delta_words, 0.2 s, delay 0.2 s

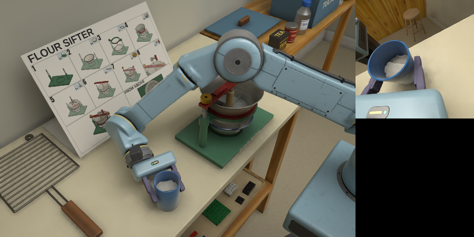R -50 643 426, 43 36 -83, -89 0 -46, 58. Camera 1509, 0 68 73, 100 0 0

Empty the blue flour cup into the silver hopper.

R right 0 tipaway 0 close 6
